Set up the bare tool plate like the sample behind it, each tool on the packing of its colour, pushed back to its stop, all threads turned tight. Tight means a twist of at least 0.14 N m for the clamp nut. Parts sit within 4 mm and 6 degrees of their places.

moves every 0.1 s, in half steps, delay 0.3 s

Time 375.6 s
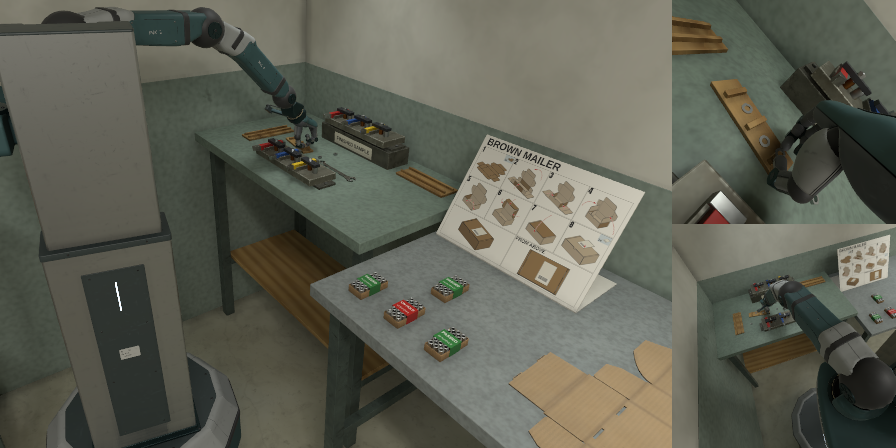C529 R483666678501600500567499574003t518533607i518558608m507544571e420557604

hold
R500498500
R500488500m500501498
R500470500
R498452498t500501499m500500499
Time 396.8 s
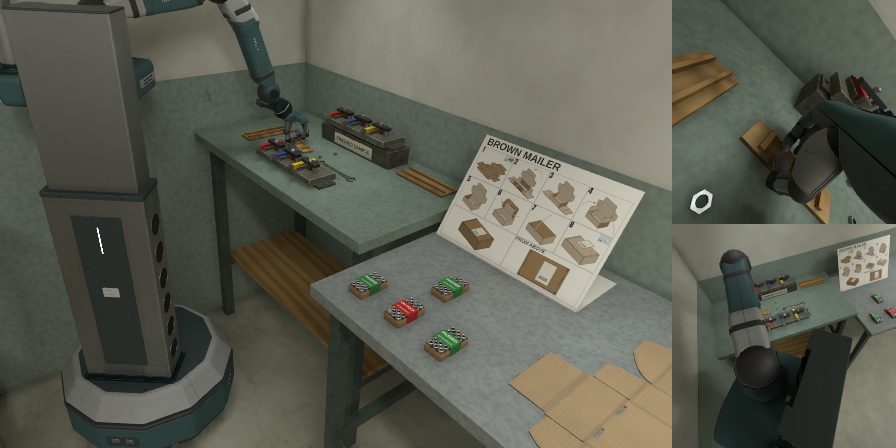C529 R474668695503600501581497558004t517531607i519556608m506543572e420536653

R500486500m500500497
R502468500
R502448498
R503434484500502502500m500501498
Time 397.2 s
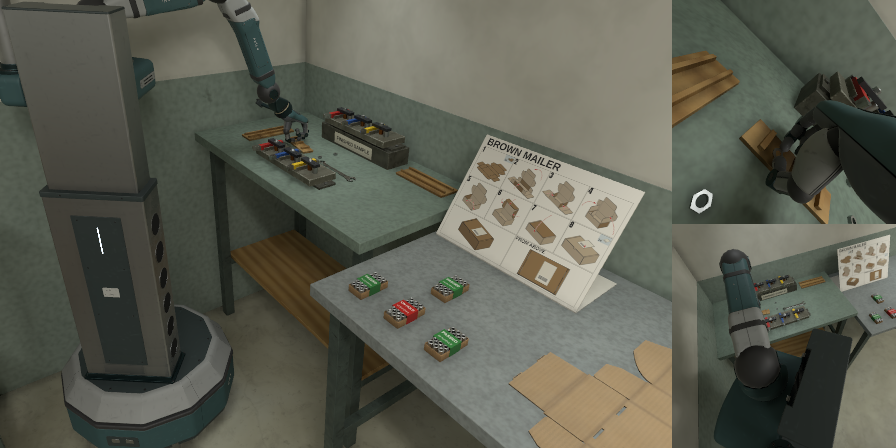C529 R474667695503600501581497558003t518531607i519556608m506543568e420536653

R507430460500508502500
R514444437500512502500
R519470415500516500500
R522492403500518500500
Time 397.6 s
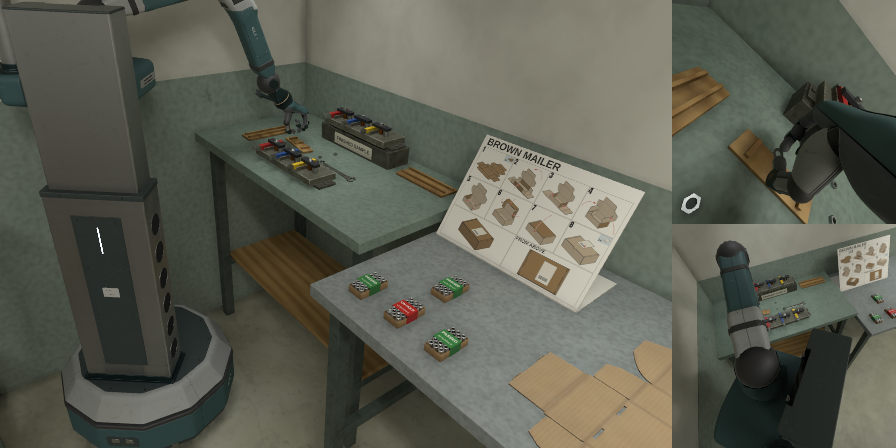C529 R474658694503600501582497558004t518531607i519556608m506544566e419527651

R522500397500520502500
R522500397500520502500
R522500397500520502500
R522500397500520500500
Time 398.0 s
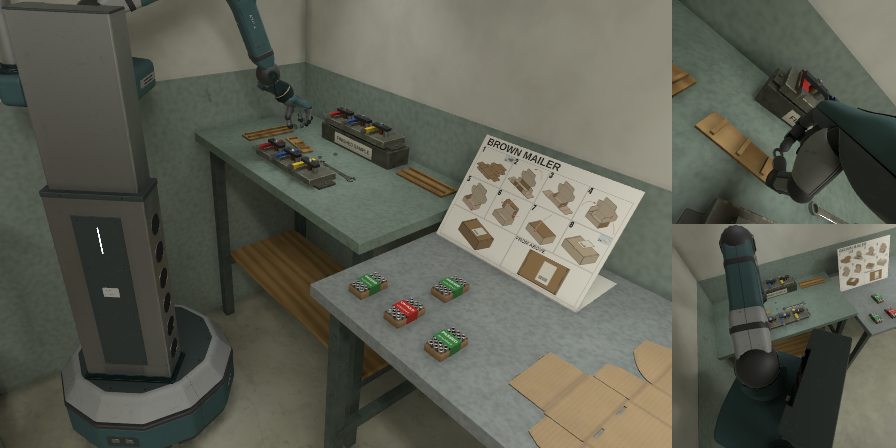C529 R478650677503600501588497548004t518531607i519556608m506544565e420518642

R523500395500522500500
R523500395500522502500
R522500397500522502500
R520500403500520500500
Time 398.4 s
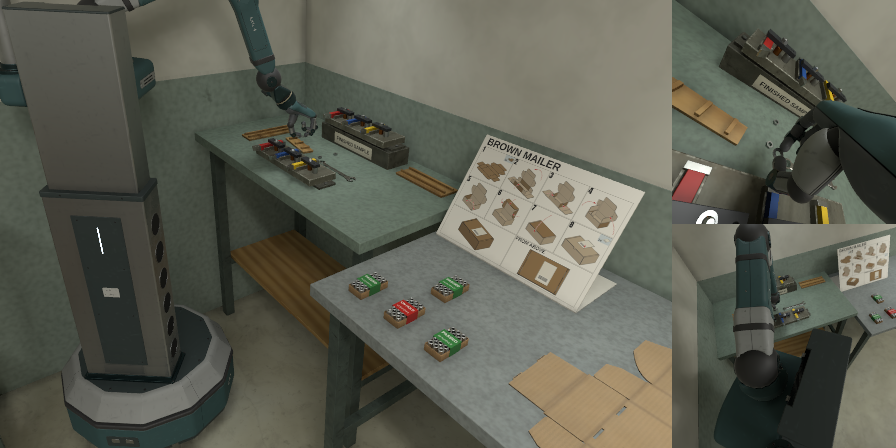C529 R482650656502600501594498534004t518531607i519556608m506544565e424516631

R517500413498518500500
R515500425498514500500
R512500439500512500500
R509500454500510500500
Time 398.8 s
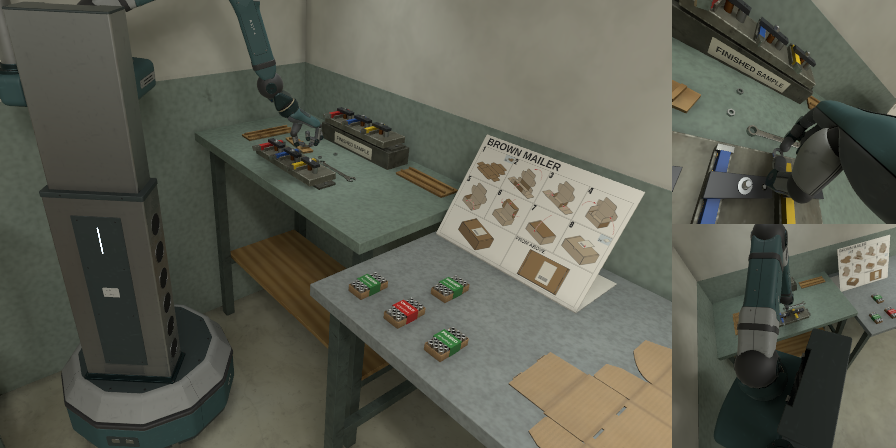C529 R487650635501600501598499518004t518531607i519556608m506544565e426516619

R506500466500506500500
R503500480t499501498
R503500490500502500500
hold
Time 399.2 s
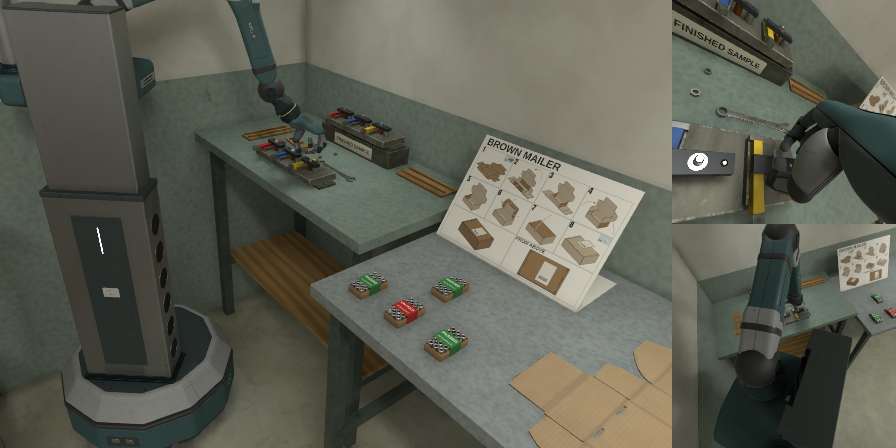C529 R489650623501600501600499509004t518531607i519556608m506544565e428516612

hold
hold
R498502500500500494500
R496506500503502488500
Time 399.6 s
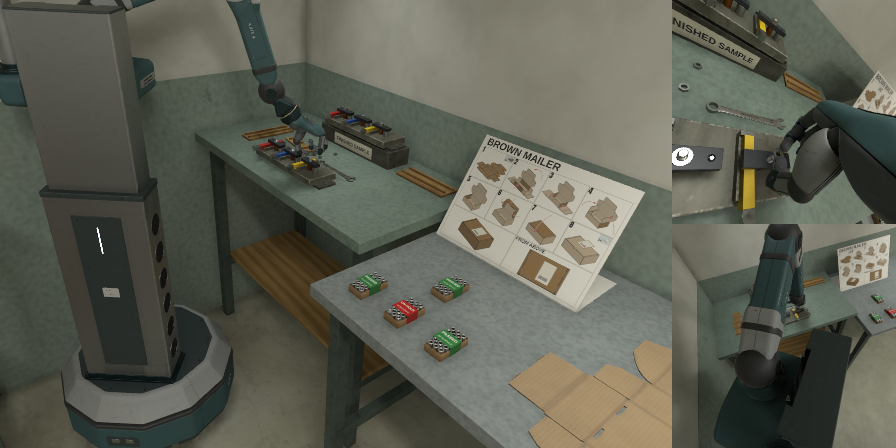C529 R490650620501600501600499507004t518531606i519556608m506544565e428516611

R496512500503502488500
R498516500502502492500
R498516500
R500514500
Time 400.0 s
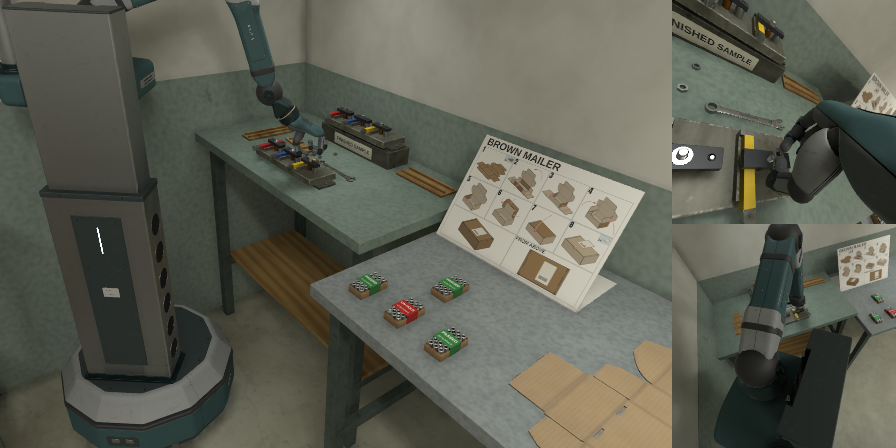C529 R490650620505600501600495507004t518531606i519556608m506544565e428517611

hold
hold
hold
Rt499501500i500497499
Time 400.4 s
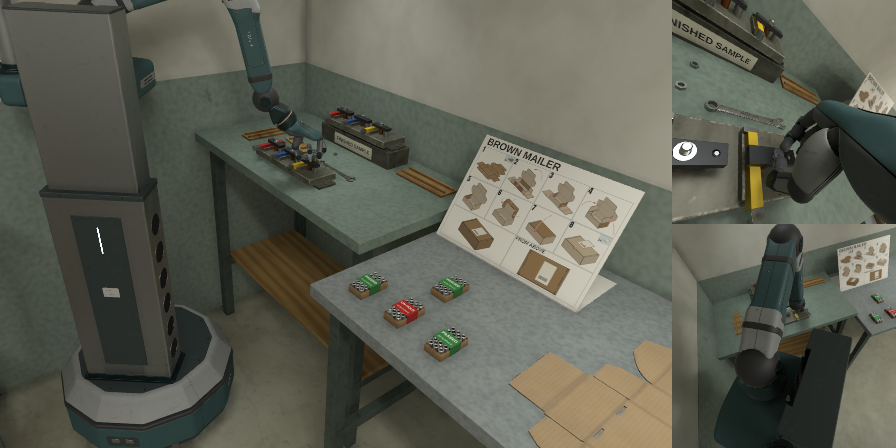C529 R489654620509600502599491506004t518531606i519556608m506544565e430520611

Rt500499500i500499500
Rt500498500i500502500
Rt500495501i500505500
Rt500494501i499512499m500500502
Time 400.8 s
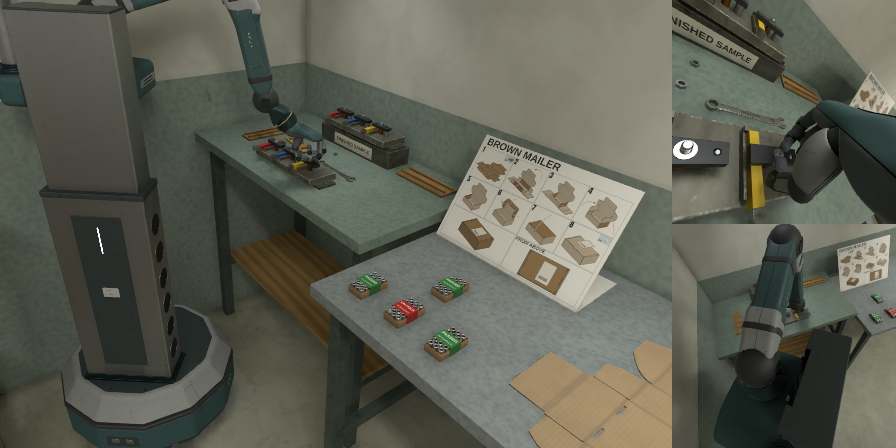C529 R489654620509600502599491506004t517531606i519556608m506544565e430520611

Rt500498500i499509499m500499505
Rm500499507
Rm500500506
Rt500501500m500500505
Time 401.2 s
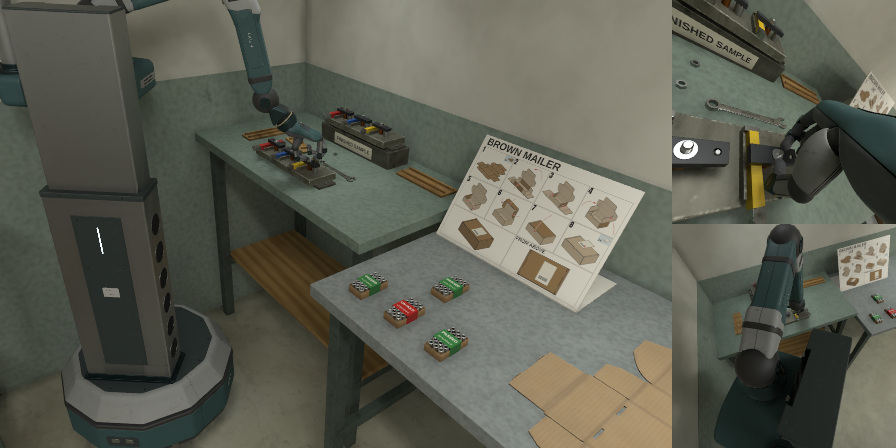C529 R489654620509600502599491506011t517527607i518561608m506544565e430520611

hold
R500494500
R500484500
R501474512500496500500
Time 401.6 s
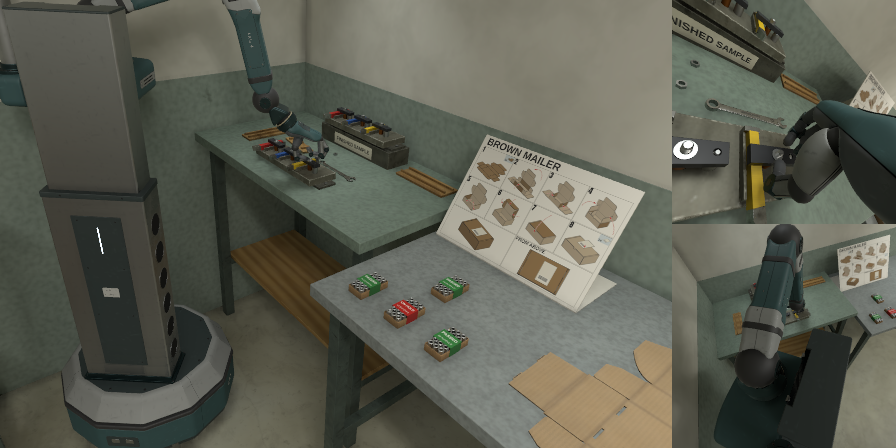C529 R489654620509600502599491506013t517527606i518567608m506544572e430520611

R504472536498492502500
R508478565498486502500
R511488587498480504500
R514496599496478504500
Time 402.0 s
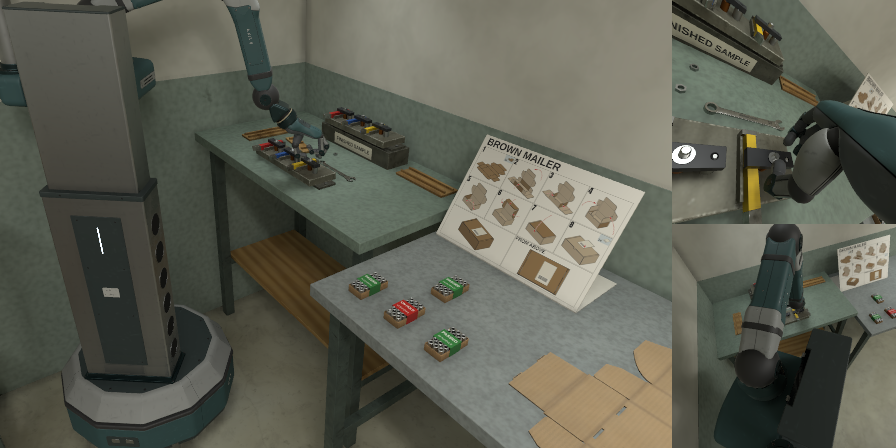C529 R490651621509600502599491507013t517527606i518567608m506543574e428518611

R513500605496476504500
R511504607496476504500
R511508607498478504500
R510524591498482502500
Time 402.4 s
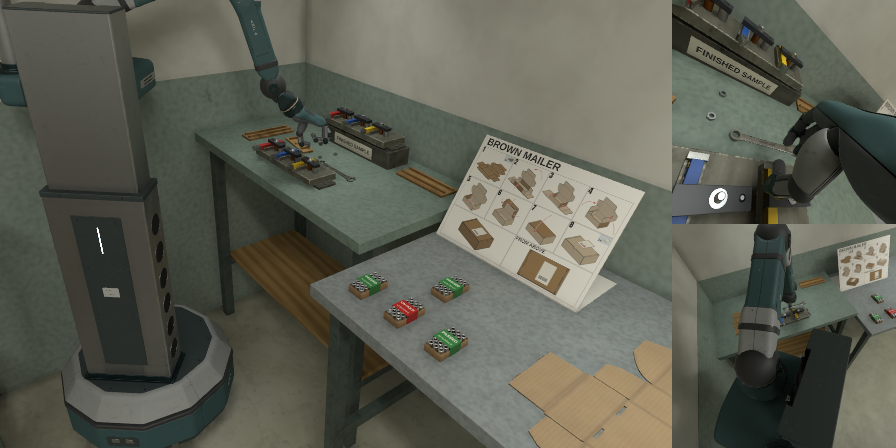C529 R492648637506600501598494520013t517527606i518567608m506543574e427516620

R506546565498488502500
R502558536500494500500
R501556516
R500544506
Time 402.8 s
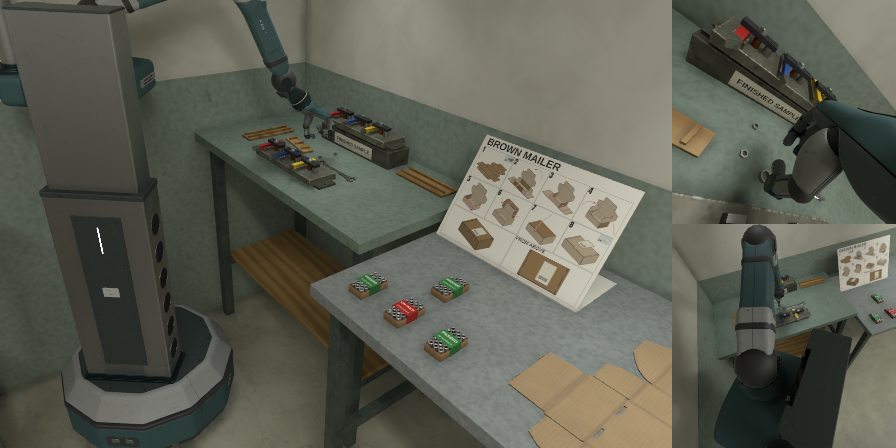C529 R494650658504600499593497535013t517527606i518567608m506543574e426522630

R498532502
R498518500500500500500
R500506500
hold
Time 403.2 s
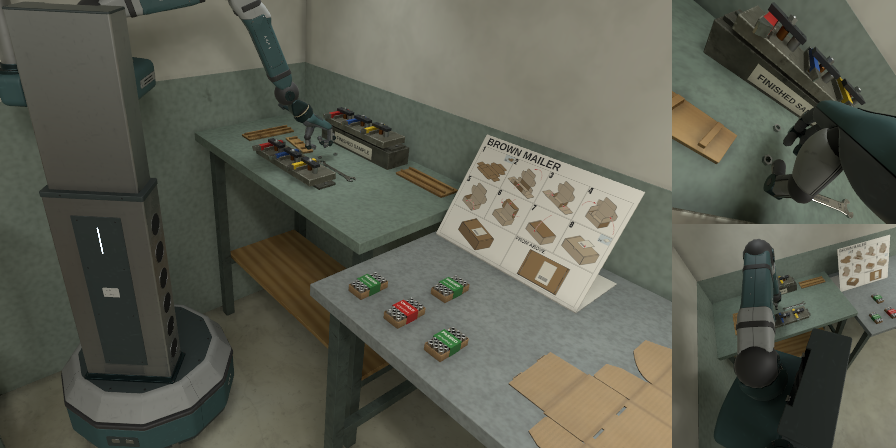C529 R495662663503600499592497538013t517527606i518567608m506543574e429532634

hold
R502508498
R502518498
R502522498
R502520498
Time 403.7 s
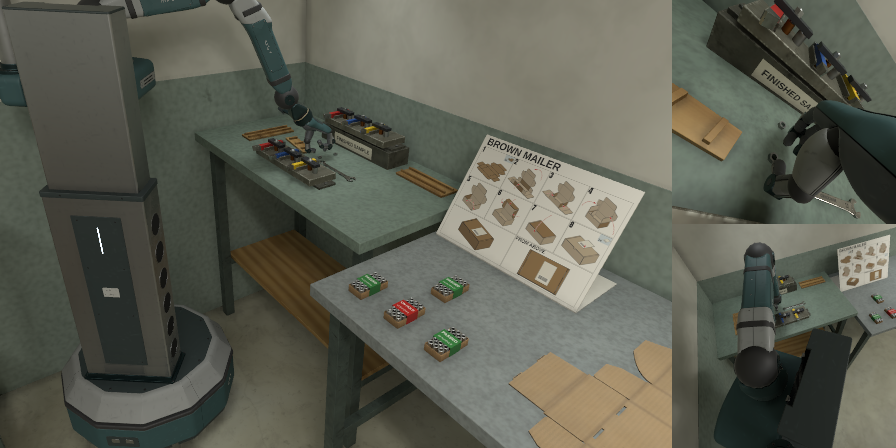C529 R495664663503600499592497538013t517527606i518567608m506543574e430534634

R500516500
R500512500
R500506500
hold
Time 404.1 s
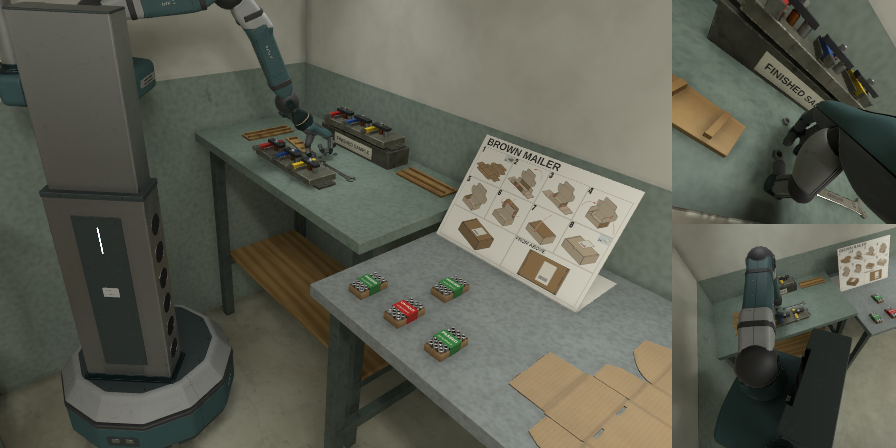C529 R495668662503600499592497538013t517527606i518567608m506543574e431538634

hold
Rt500505500i500495500
hold
Ri500495500
Ri500495500
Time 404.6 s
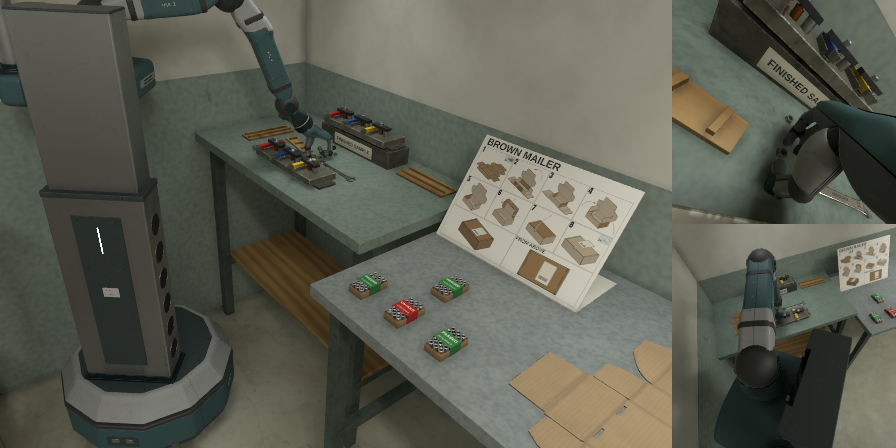C529 R495670662503600499592497538013t517527606i518567608m506543574e431539634

R500502500t500501500i500495500
Rt500498500i500495500
R500504500t500496500i500495500
Rt501500500i500499500
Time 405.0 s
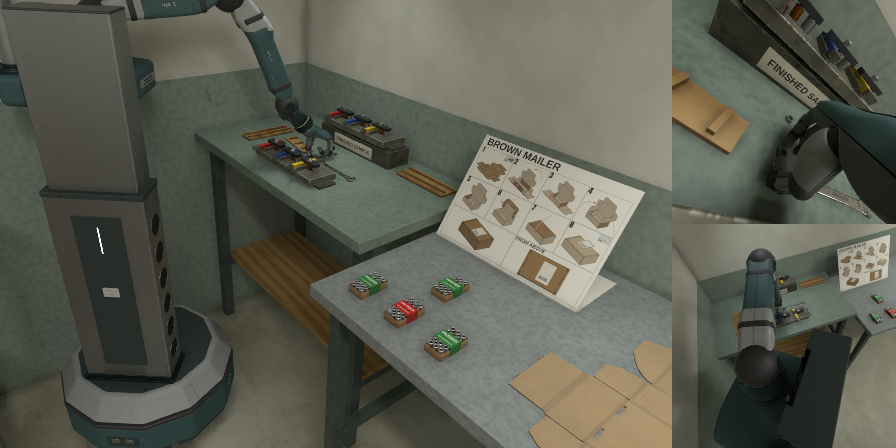C529 R495670662503600499592497538005t517532606i518561608m506543574e431539634

R498502500t501504499i500499499m500500498
Rt501506499i500499499m500500497
Rm500500497
Rt500504499i501496499m500500497
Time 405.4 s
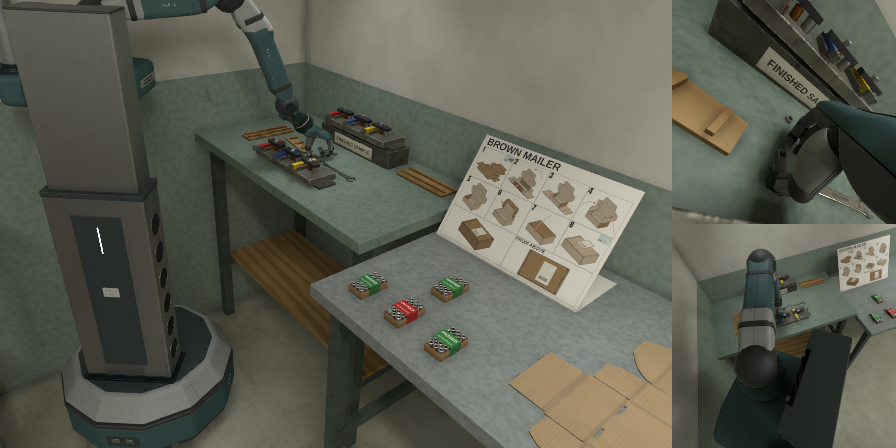C529 R496670663504600499592497538005t517530606i519557608m506543574e431540634

Rm500500497
Rm500500497
Rm500500497
R500496500
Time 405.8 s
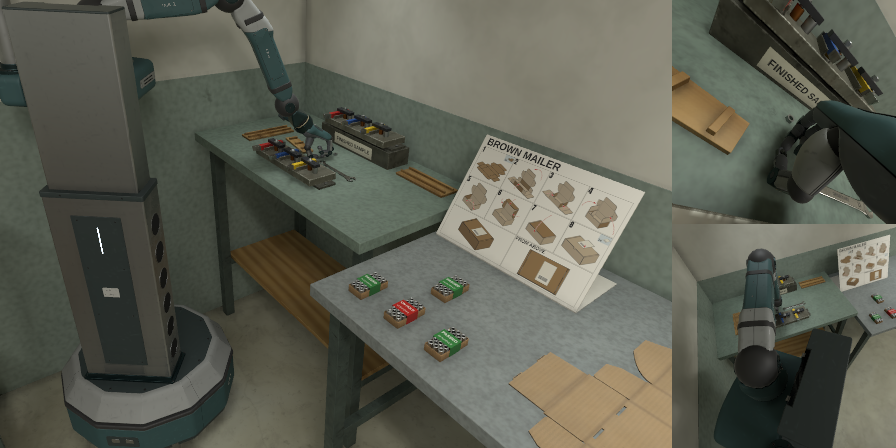C529 R495670663503600499592497538002t518533606i518557607m506544571e431539634

R500484500m500500497
R500464500
R498442498m500500497
R484428497
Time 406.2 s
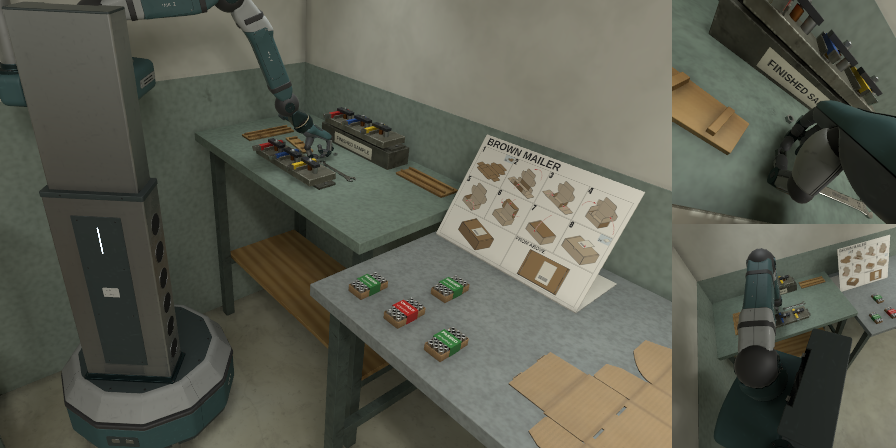C529 R495670663503600499592497538002t518534606i519557608m506544567e431539634

R460424493
R433438490500498502500m500501499
R409466488
R403490488500496504500
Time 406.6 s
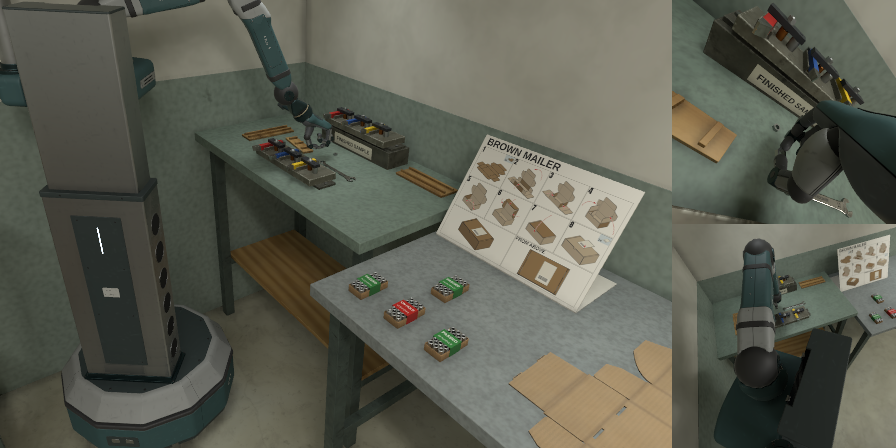C529 R494659662504600499592497538002t518534606i519557608m506544564e428529634

R407500488
R421502489500496502500
R434502492
R450500495500498502500
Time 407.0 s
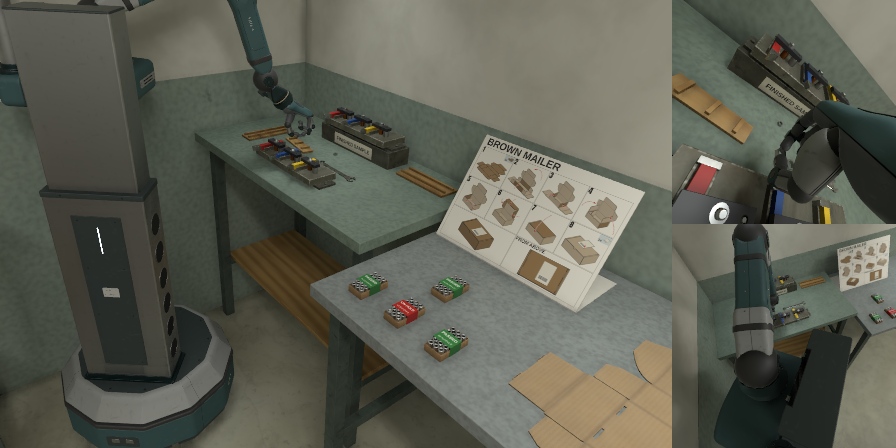C529 R477650660503600499592498540002t518534606i519557608m506545563e422515633

R466502498
R480502499
R492500499500500502500
hold
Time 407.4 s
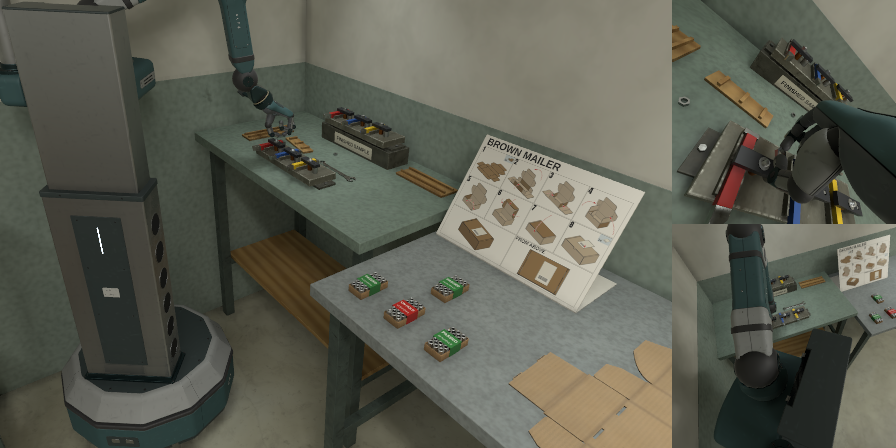C529 R462650658502600500591498542002t518534606i519557608m506545563e419512634

hold
R504506500
R506510502
R506512502
